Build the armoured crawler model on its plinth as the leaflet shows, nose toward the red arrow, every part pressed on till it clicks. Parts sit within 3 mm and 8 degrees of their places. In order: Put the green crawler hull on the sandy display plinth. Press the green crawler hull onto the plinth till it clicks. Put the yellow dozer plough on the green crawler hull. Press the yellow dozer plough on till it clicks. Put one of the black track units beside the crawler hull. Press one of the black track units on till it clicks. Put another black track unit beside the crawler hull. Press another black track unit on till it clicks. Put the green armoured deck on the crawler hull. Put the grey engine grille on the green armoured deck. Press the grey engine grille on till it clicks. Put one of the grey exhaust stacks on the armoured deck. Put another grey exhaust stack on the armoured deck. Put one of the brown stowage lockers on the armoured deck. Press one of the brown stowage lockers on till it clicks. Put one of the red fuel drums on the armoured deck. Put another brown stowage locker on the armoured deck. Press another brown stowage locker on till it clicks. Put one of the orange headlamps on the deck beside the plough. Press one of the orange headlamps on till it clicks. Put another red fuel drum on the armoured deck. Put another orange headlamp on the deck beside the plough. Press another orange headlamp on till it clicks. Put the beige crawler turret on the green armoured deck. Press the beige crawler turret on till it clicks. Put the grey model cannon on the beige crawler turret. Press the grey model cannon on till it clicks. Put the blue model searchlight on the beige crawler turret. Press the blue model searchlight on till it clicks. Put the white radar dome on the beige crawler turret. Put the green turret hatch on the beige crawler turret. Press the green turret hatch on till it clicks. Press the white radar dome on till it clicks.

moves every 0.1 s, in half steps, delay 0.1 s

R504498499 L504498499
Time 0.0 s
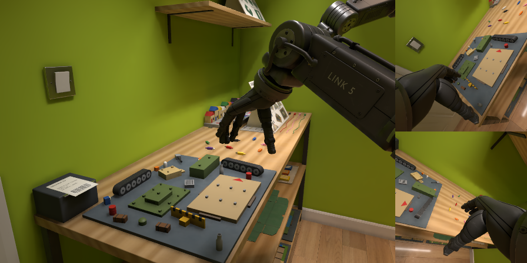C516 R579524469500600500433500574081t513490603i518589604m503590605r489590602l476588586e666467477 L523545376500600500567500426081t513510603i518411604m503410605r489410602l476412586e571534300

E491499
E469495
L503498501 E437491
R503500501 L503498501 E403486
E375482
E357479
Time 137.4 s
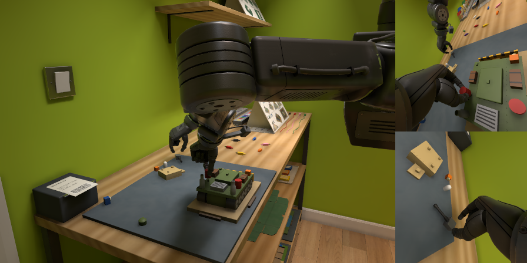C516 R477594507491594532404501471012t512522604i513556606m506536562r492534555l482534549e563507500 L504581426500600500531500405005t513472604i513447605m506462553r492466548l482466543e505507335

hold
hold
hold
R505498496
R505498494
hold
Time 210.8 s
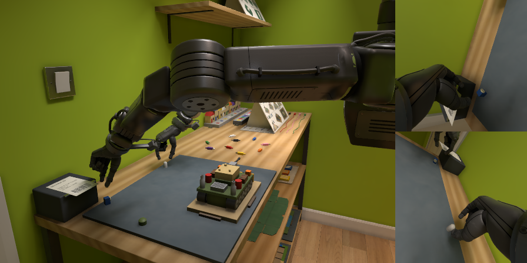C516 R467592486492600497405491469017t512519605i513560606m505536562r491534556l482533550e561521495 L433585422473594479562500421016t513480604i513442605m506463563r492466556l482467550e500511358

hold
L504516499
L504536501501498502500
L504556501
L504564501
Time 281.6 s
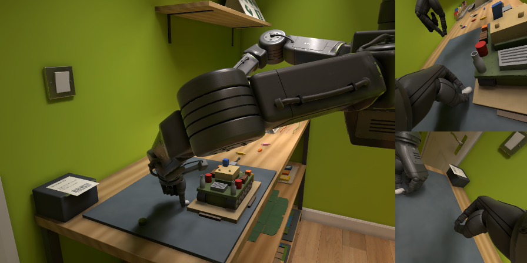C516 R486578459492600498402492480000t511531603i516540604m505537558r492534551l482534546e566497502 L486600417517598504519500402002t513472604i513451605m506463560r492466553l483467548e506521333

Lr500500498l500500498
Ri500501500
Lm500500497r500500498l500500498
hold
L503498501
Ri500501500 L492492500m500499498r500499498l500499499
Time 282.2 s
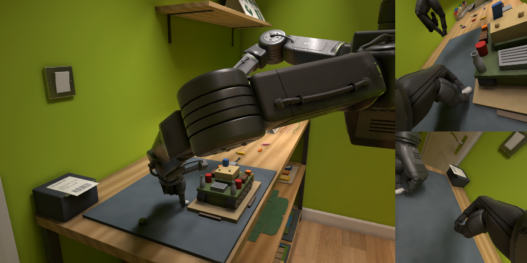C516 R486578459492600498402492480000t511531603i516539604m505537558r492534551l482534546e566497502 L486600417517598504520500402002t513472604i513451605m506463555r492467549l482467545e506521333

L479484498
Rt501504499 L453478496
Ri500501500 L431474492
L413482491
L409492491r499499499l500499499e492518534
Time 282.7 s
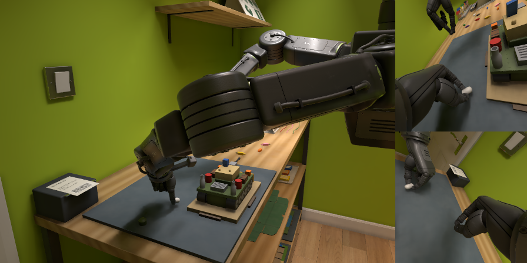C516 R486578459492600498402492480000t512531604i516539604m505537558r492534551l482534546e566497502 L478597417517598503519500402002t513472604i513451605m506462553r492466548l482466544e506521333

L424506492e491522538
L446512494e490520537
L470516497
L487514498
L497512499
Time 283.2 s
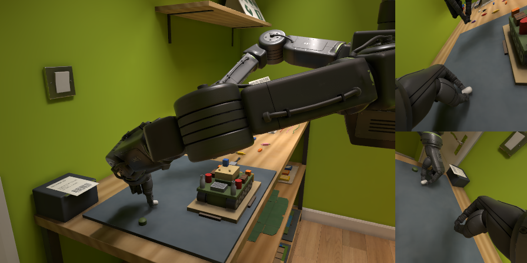C516 R486578460492600498402492480000t512531604i516539604m505537558r492534551l482534546e566497502 L465598415518598504519500402002t513472604i513451605m506462553r491465547l482465543e504525339

L502508499
hold
hold
hold
Ri500502500 Lt501492498i501508498
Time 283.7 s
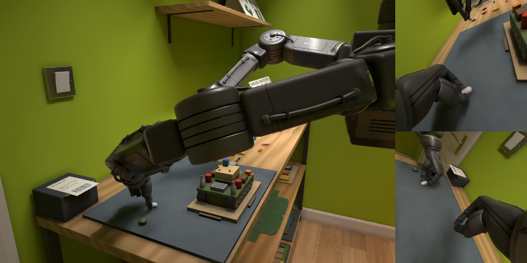C516 R486578459492600498402492480000t512531604i516539604m505537558r492534551l482534546e566497502 L464600415517598504519500402002t513472604i513451605m506462553r491465547l482465543e504526340

Ri500502500 Lt500501500i500501500
Ri500502500 Li500499500
Ri500501500 Lt500502500i500499500
Lt500502500i500498500
Lt500502500i499497500
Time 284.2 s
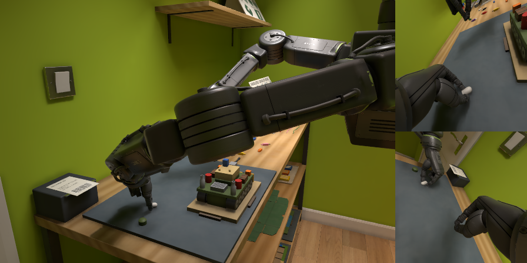C516 R486578460492600498402492480000t512531603i516540604m505537558r492534551l482534546e566497502 L464600415517598504519500402006t512474605i513449606m506462553r491465547l482465543e504526340

Lt500506500i499493499m500501503r500500502l500501503
Lt500504500m500502504r500501503
Ri500501500 Li500496500m499501506r500501506l500502505
hold
Lm500500504l500500502
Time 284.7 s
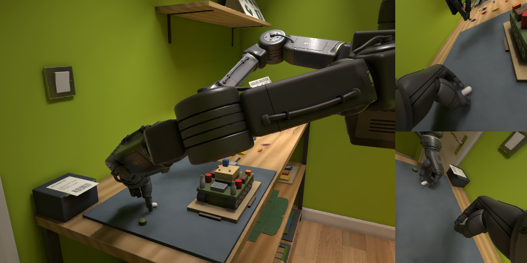C516 R486578459492600498402492480000t512531603i516540604m505537558r492534551l482534546e566497502 L464600415517598504519500402013t512479605i512442605m505464558r491466551l481467547e504526340

Lm500499503r500500502l501500501
Ri500501500 Lm500500502r500500502l501500501
Lm500500502
Ll500500501
Lr500500501l500500501
Ri500501500
L503492501
L500486500
L500478500
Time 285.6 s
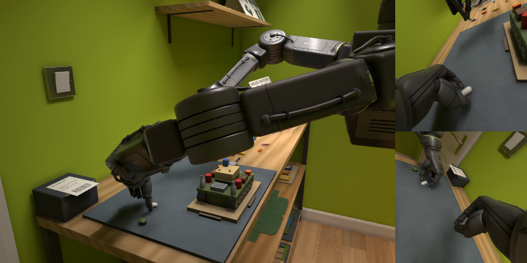C516 R486578459492600498402492480000t512531603i516540604m505537558r492534551l482534546e566497502 L464600415517598504520500402013t512479605i513442606m505464562r491466555l482467550e504526340

Ri500501500 L499474498
L499472498
L500478500
L501484502
Ri500501500
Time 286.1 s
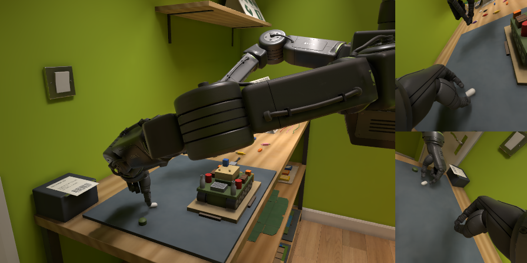C516 R486578459492600498402492480000t512531603i516540604m505537558r492534551l482534546e566497502 L464595415517598504520500402013t512479605i513442606m505464562r491466555l482467550e504524339

hold
hold
hold
Ri500501500 L507498502498500513500t500501500i500499500
L513498502494498527500
L518498503492498540500
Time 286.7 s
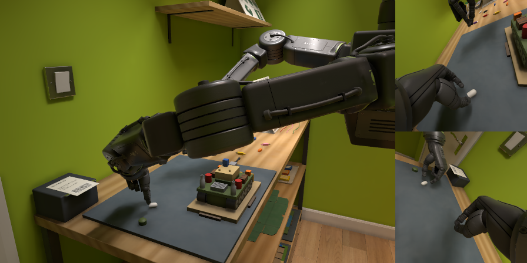C516 R486578459492600498402492480000t512531603i516540604m505537558r492534551l482534546e566497502 L464594415516599503519500402013t512479605i513442606m505464562r491466555l482467550e504524338

L522498504490498547500e496442493
Ri500501500 L525498505489500552500e492428507
Re497500497 L529498506489500552500e497450503
Re497498497 L533500506488502556500e505506484
Ri500501500 L534502508488500562500e516564470
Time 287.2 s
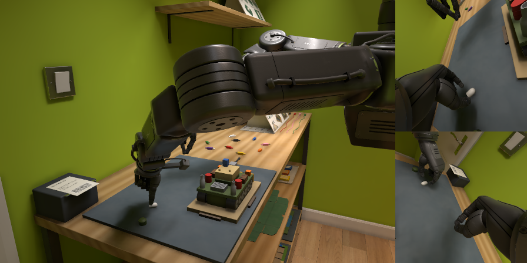C516 R486578460492600498402492480000t512531603i516540604m505537558r492534551l482534546e566497502 L466595415484599496521499402015t512480605i513441606m505464562r491466555l482467550e504513336

L528500508488498569500e520588471
L519498507490496568500
Ri500501500 L514502506491498559500
L512504505494498542500
L508502504497500524500
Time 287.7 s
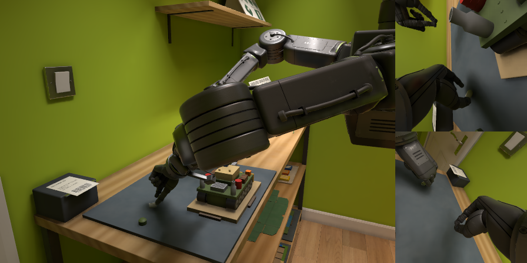C516 R486578459492600498402492480000t512531603i516540604m505537558r492534551l482534546e566497501 L470596416446583487522499402015t512480605i513441606m505464562r491466555l482467550e507526332

Ri500501500
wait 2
Ri500501500
Lt501499500i500501500
L500502500
Ri500501500 L500504500t500499500
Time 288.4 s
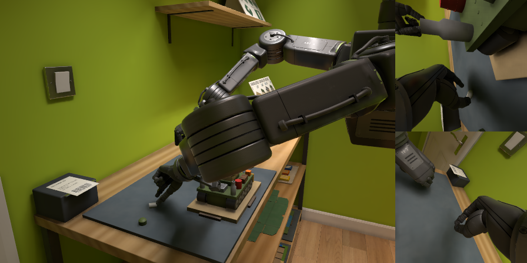C516 R486578459492600498402492480000t512531603i516540604m505537558r492534551l482534546e566497501 L471596416437577486522500402014t512480605i513442606m505464562r491466555l482467550e508529332

L496508499
L493510498
Ri500501500 L491512499
L491512499
L491512499
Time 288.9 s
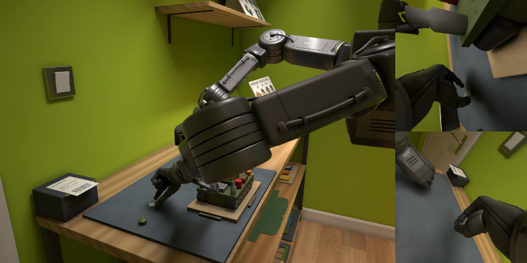C516 R486578460492600498402492480000t512531603i516540604m505537558r492534551l482534546e566497501 L469598416437577486522500402013t512479605i513442606m505464562r491466555l482467550e508530332

Ri500501500 L493510498
L495508497
L497504499
Ri500501500
hold
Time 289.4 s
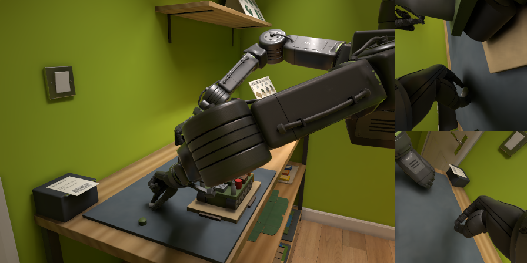C516 R486578460492600498402492480000t512531603i516540604m505537558r492534551l482534546e566497501 L467600416437577486522500402013t512479605i513442606m505464562r491466555l482467550e508531333

hold
Ri500501500 Lt500496500i500505500
Lt500495500i500506500
Lt500495500i500507500
Ri500501500 Lt500495500i500507500
Lt500495500i501507500
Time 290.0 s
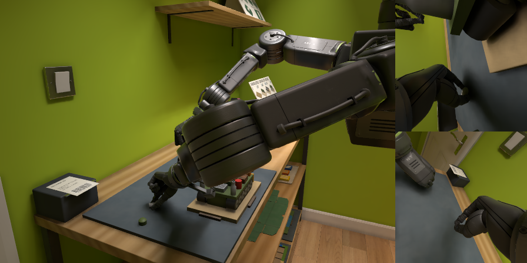C516 R486578460492600498402492480000t512531603i516540604m505537558r492534551l482534546e566497501 L467600416437577486522500402005t513474605i513448606m505464562r491466555l482467550e508531333

Lt500499500i500504500
Ri500501500 Lt501494498i502508497m500500499r500500499
Lt501488496i502513495m500500497r500500497l501500498
Lt502484494i503516493
Ri500501500 Li503514494m500500497
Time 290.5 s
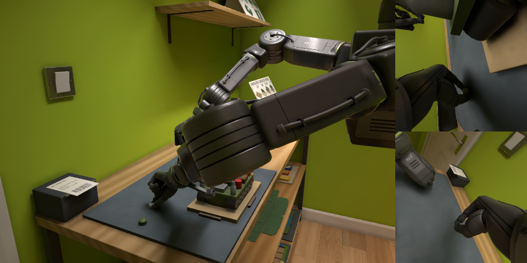C516 R486578460492600498402492480000t512531603i516540604m505537558r492534551l482534546e566497501 L467600416437577486522500402003t512473605i513452606m505464561r491466554l482467549e508531333

Lt502483495i503516494m500500497r500500498l501500498
Lt502484495r500500498
Lm500500497r500500498l500500498
hold
L503500501m500500497r500500498l500500498
hold
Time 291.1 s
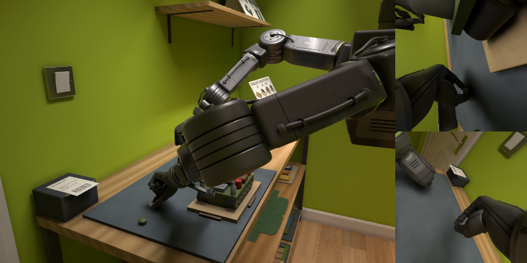C516 R486578459492600498402492480000t512531603i516540604m505537558r492534551l482534546e566497501 L467600416437577486522500402002t512472604i515452606m505464556r492466551l482467546e508531333

L503498501499500498500
L501492502501498491500t503484494m500499499r500499498l500499499
L498484501504494480500
L496474499510488463500
L495468497513484448500
L492472496518482438500t503485495m500499499r500499499l500499499
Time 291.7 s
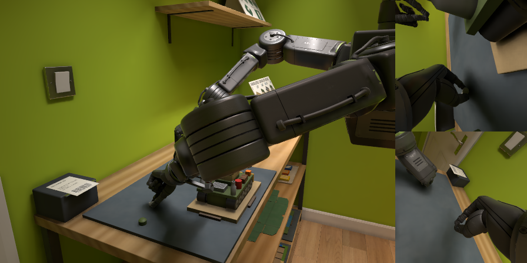C516 R486578460492600498402492480000t512531603i516540604m505537558r492534551l482534546e566497501 L467599416445582486524500403002t512472604i515451606m505463553r492465548l482466544e507528333

Ri500501499 L492480496521480433500
L491488499525480432500
L491492499527478431500
Ri500501500 L489492499531478432500
L491494497533478433500t504484495r500499500
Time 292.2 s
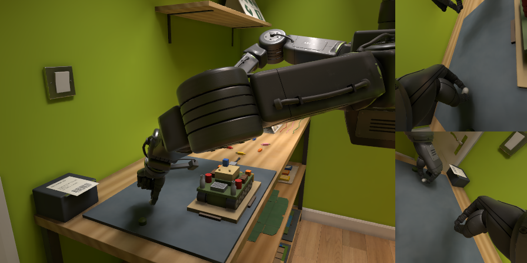C516 R486578460492600498402492480000t512531603i516540604m505537558r492534551l482534546e566497501 L467596415489599494537499407003t513472604i515451606m505462553r492465547l482465543e506520333

Ri500501500 L491494497535478432500
L494498495538478434500
L494500495539478436500
L496502495541480437500
L496506495540480439500
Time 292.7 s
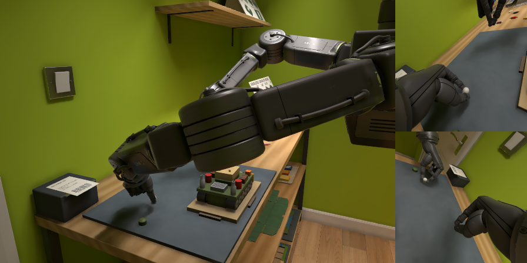C516 R486578459492600498402492480000t512531603i516540604m505537558r492534551l482534546e566497501 L465595415534592519550499414003t514472605i515451606m505462553r492464547l482465543e507528334

L497512497540482446500
L499516496531484457500e515566527
L501518497522488470500e514560525
L504516499e510544520
L504514499506496492500e507530517
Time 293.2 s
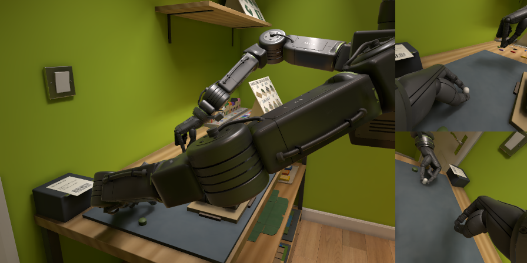C516 R486578459492600498402492480000t512531603i516540604m505537558r492534551l482534546e566497501 L465597415559568544560500420003t514472605i515451606m505462553r492464547l482465543e510541338

Rt500503499 L504512501e505520515
L503510501e504516513
hold
hold
hold
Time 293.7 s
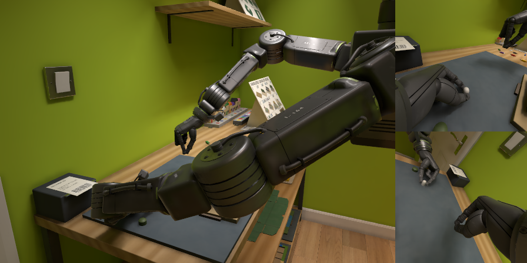C516 R486578459492600498402492480000t511531603i516540604m505537558r492534551l482534546e566497501 L465600415560564547562500421003t515472605i515451606m505462553r492464547l482465543e511545340

Ri500501500
hold
Lt502486495i501515494
Lt501494498i500507498
Ri500501500 Lt500501500i501500500
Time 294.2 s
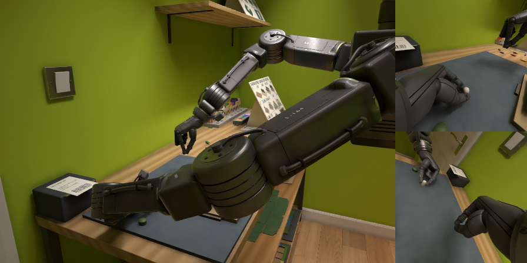C516 R486578459492600498402492480000t511531603i516540604m505537558r492534551l482534546e566497501 L465600415560564547562500421003t515472605i514451606m505462553r492464547l482465543e511545340

Li501499500
Ri500501500 Lt500501500i500498500
Rt501504499 Lt500501500i500498500
Ri500501500 Lt500503500i500496500
Lt499507499i499492499m500501504r500502502l500500501
Lt498505500i498494499m500500505r500501503l501502505
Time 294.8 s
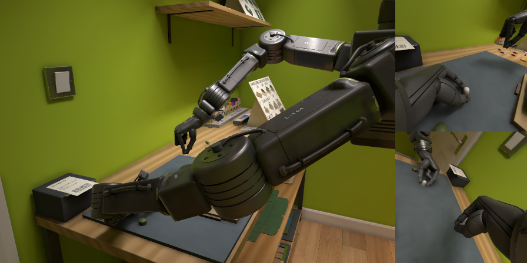C516 R486578459492600498402492480000t512531604i516539604m505537558r492534551l482534546e566497501 L465600415560565547562500421008t515475605i515448606m505462553r492464547l482465543e511545340

Lt498502500m500500505r500502506l500501503
Lm500500505l501502503
Lm500501504r500500503l501501502
Lm500500502r500500502l501501502
Lm500500502
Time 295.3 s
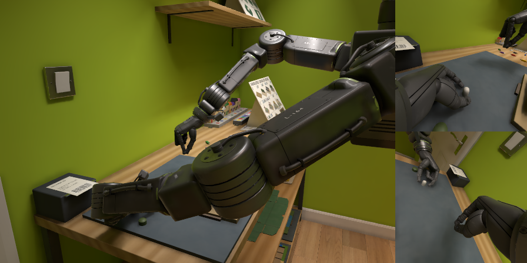C516 R486578459492600498402492480000t512531604i516539604m505537558r492534551l482534546e566497501 L465600415560565547562500421014t513479605i513442605m506463560r492466553l483468548e511545340

Lr500500502l500500501
Ll500500501
Ri500502500 Lm500501501
Ri500502500 L502496499
Ri500502500 L499492496l500499501
Ri500501500 L496488493
L491484490
L488482489
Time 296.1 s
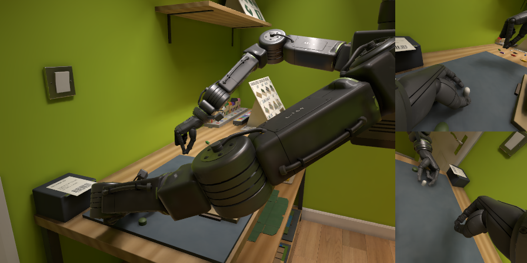C516 R486578459492600498402492480000t512531604i516540605m505537558r492534551l482534546e566497501 L465599414560565547562500421014t513479605i513442605m506464562r492466556l482467550e511545339

L488482489
L491484490
Ri500501500
hold
hold
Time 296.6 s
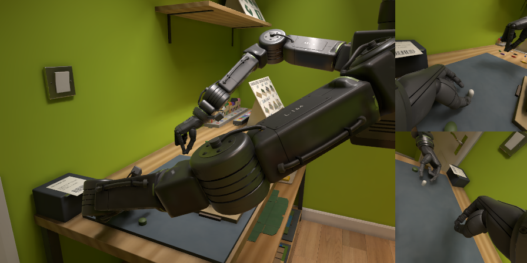C516 R486578459492600498402492480000t512531604i516540605m505537558r492534551l482534546e566497501 L462596412560564547562500421014t513479605i513442605m506464562r492466556l482467550e510543340

Ri500501500
hold
L505496503497500505500
Ri500501500 L508486504492502513500
L511476507482502529500
L518472511466502553500
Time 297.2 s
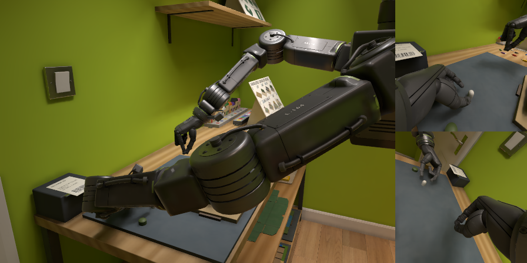C516 R486578460492600498402492480000t512531604i516540605m505537558r492534551l482534546e566497501 L462596412558568545561500421014t513479605i513442605m506464562r492466556l482467550e510543339

Ri500501500 L526474517454504573500
Rt500503499 L531478518451506584500
L531484520455508585500e487416477
Ri500501500 L529488518464508574500
Ri500501500 L524492516472508559500
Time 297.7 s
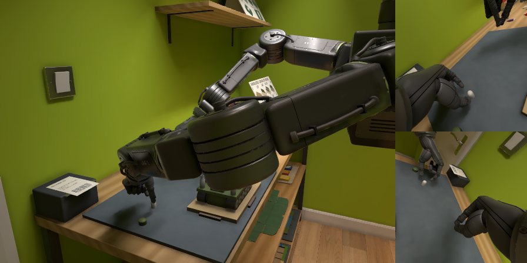C516 R486578459492600498402492480000t511531604i516540604m505537558r492534551l482534546e566497501 L465593414516597517558505418014t513479605i513442605m506464562r492466556l482467550e510529328

Ri500501500 L516494510482504537500
Ri500501500
Ri500501500 L505498503497500509500
Ri500501500 L503498501
Ri500501500 L503498501
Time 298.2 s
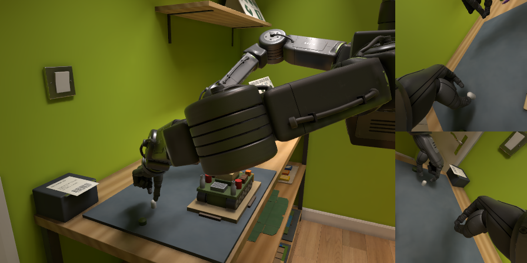C516 R486578459492600498402492480000t511531604i516540604m505537558r492534551l482534546e566497501 L467592415495600508554509416014t513479605i513442605m506464562r492466556l482467550e509525328

Ri500501500 L503498501500500500500
Ri500501500
hold
Ri500501500 L503506501
L503516501
Ri500501500 L503524501
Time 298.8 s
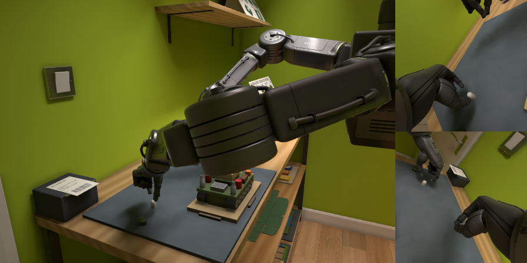C516 R486578459492600498402492480000t511531604i516540604m505537558r492534551l482534546e566497501 L466593416495600508554509416014t513479605i513442605m506464562r492466556l482467550e509525328

L503524501
Ri500501500 L503518501
hold
Ri500501500
Rt501504499
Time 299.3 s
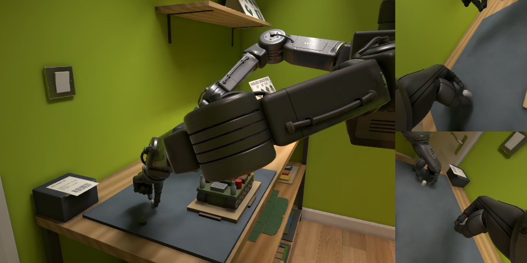C516 R486578459492600498402492480000t511531604i516539604m505537558r492534551l482534546e566497501 L466597416495600508554509416014t513479605i513442605m506464562r492466556l482467550e509527329

Ri500501500
hold
Lt500495500i500504500
Lt500494500i500505500
Li500505500
Lt500495500i500505500
Ri500501500 Lt500495500i500505500
Lt500495500i500505500
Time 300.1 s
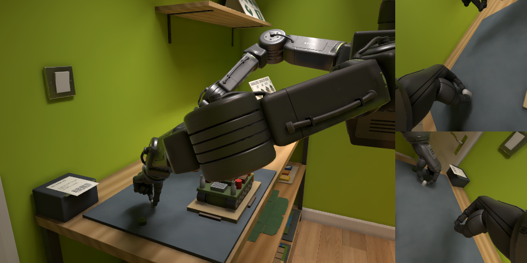C516 R486578459492600498402492480000t512531604i516540604m505537558r492534551l482534546e566497501 L466597416495600508554509416005t513473605i513448606m506464562r492466556l482467550e509527329

Lt500498499i500502499
Ri500501500 Lt500493497i501507497m500500499r500500499l500500499
Lt501488495i502512495m500500497r500500497l500500498
Lt502484494i503515494
L509494501500502500500t502485495m500500497l501500498
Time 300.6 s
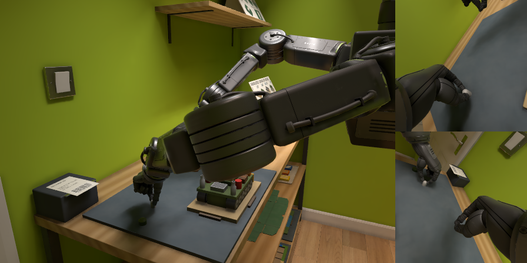C516 R486578459492600498402492480000t512531604i516540604m505537558r492534551l482534546e566497501 L466597416495600508554509416001t512471604i513451605m506464561r492466555l482467549e509527329

L525480505500508500500i502514495m500500497r500500498l501500498
L547458510500516500500r500500498
L586424519500528500500m500500497r500500498l500500498
L619396526500538500500e506450473
Ri500502500 L646380532500546500500m500500497r499500498l500500498
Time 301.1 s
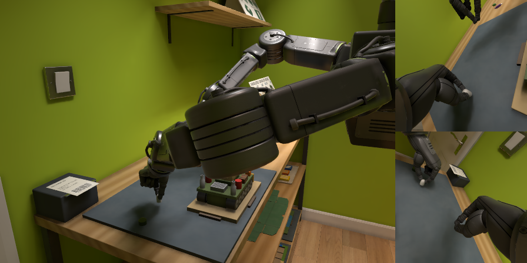C516 R486578459492600498402492480000t512531604i516540604m505537558r492534551l482534546e566497501 L472592417496600508548509413000t513470604i513451605m506463557r492466551l483467546e509525327

Ri500502500 L657384533500550500500
Rt501503499i500502500 L659408534499552498500m500500498r500500498l500500498
Ri500501500 L648440531499548498500
L619478526499540498500
L585504517499528498500m500499499r500499499l500499499
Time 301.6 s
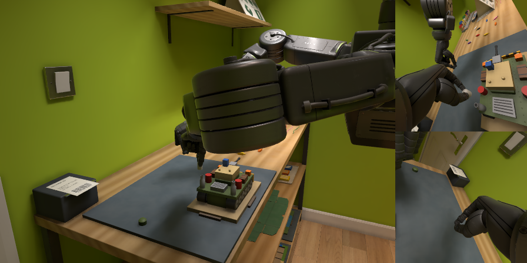C516 R486578459492600498402492480000t512531604i516540605m505537558r492534551l482534546e566497501 L501571423498600509517509402000t513470604i513451605m506463554r492466549l482467544e510516323

Ri500501500 L549510510
Ri500501500
hold
Ri500501500 L504500501500502500500r499499499l500499500
Ri500501500
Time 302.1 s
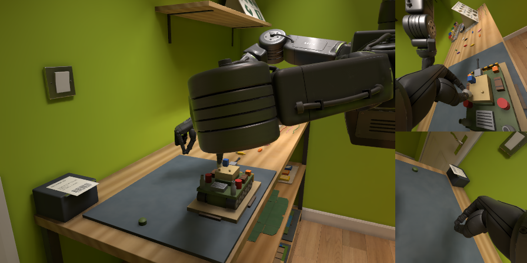C516 R486578459492600498402492480000t512531604i516540604m505537558r492534551l482534546e566497501 L512572425500600509505509401001t513470604i513451605m506462553r492465548l482466543e509517325

hold
hold
L504500501
Ri500501500 L504504499
L504506499
L502508499
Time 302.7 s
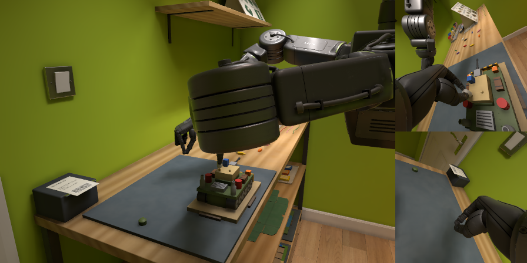C516 R486578460492600498402492480000t512531604i516540604m505537558r492534551l482534546e566497501 L512572425500600509505509401001t513470604i513451605m506462553r491464547l482465543e509517325

L502508499
L503508501
L503506501
Ri500501500 L503504501
hold
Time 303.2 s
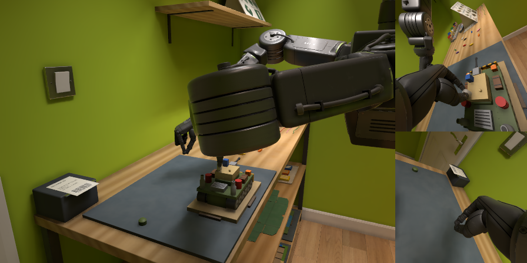C516 R486578460492600498402492480000t512531604i516540604m505537558r492534551l482534546e566497501 L512574425500600509505509401001t513470604i513451605m506462553r491464547l482465543e509518325

hold
hold
L504508501t503483494i503516494r500499500
Ri500501500 L504518499t503481492i503518492
L504522499t503480492
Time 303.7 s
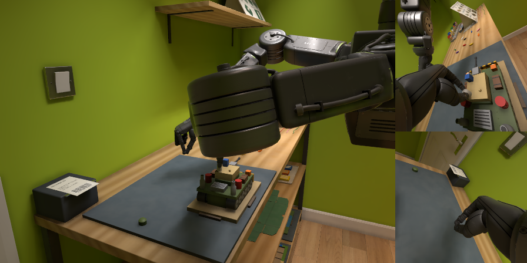C516 R486578459492600498402492480000t512531604i516540604m505537558r492534551l482534546e566497501 L512575425500600509505509401001t513470604i514451605m506462553r491464547l482465543e509518325

L504526499i501519491
Lt508483493i495518491
Ri500501500 L503518501t508486494i496516492
L498512501
L496504499
